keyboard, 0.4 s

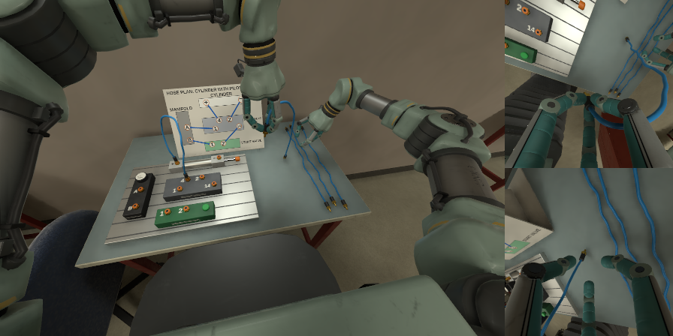R 216 460 572, -39 92 9, 62 34 -71, 44, tips 0 -30 147, 26 15 147, -26 15 147. L 36 252 370, 14 99 1, 42 -7 91, 8, tips 0 11 146, 11 -6 146, -11 -6 146. Base. Head -10 48. Camera 575, 0 75 67, 100 0 0

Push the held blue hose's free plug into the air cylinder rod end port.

R> a29 f35 s20 i9 q1 l6 L> x8 index 1 0 1
